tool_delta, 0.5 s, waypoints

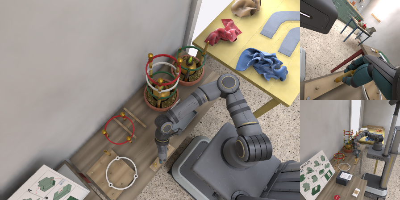R 46 1025 132, 1 100 -1, -11 -1 -99, 9, tips 13 27 105, 21 48 106, 6 50 105. Base. Camera 1106, -1 92 39, 100 2 0

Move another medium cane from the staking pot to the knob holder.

R501501515500499500491t503505499i499495499m500498499 B500500500
